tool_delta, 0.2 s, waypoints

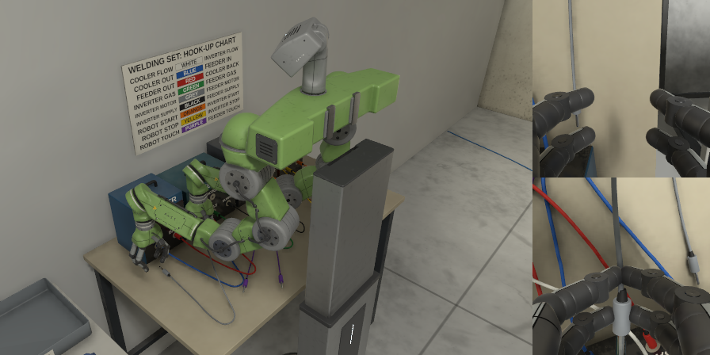R -225 1064 1311, -2 100 -1, -90 -2 -43, 0, tips 19 -5 146, 18 6 146, -18 12 145, -18 -13 145. L -374 1075 1182, 0 100 0, -72 0 -70, 44, tips 19 30 147, 18 -30 146, -18 -30 147, -18 30 147. Base. Camera 1227, 0 53 85, 100 -1 0

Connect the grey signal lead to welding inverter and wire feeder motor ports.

R497456491502501518500t500528481i500461471m500463476r500537477 L498456531501500499501t500500500i500499500m500499500r500500500 B500500500
